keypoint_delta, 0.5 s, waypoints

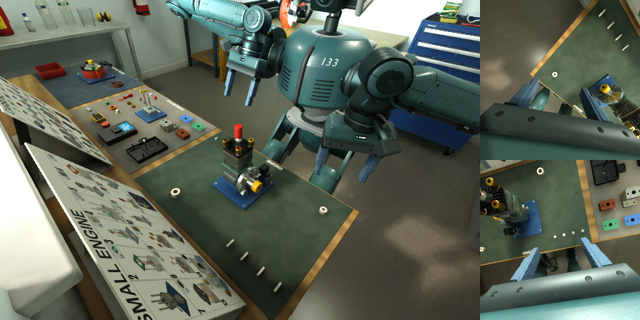R 1 334 666, -24 94 -25, -72 0 69, 80. L 218 340 349, 0 100 0, -97 0 23, 80. Base. Camera 528, 1 67 75, 100 -2 0

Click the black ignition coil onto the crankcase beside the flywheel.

R493497511500500502500499502 L500500500 B500500500
